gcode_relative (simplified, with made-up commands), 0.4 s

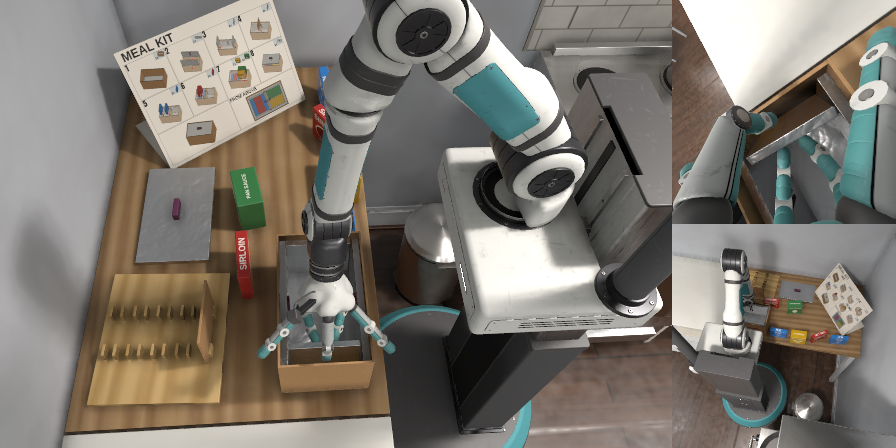R 384 152 132, 2 50 -86, 2 -87 -50, 38, tips 0 -27 147, 113 -37 129, 16 22 147, -16 22 147, -113 -37 129. Base. Camera 421 544 1112, -6 -56 -83, -100 6 3

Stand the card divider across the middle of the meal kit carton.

G91 G1 X0.5 Y13.1 Z10.8 A6.2 B-0.1 C0.0 S38.5
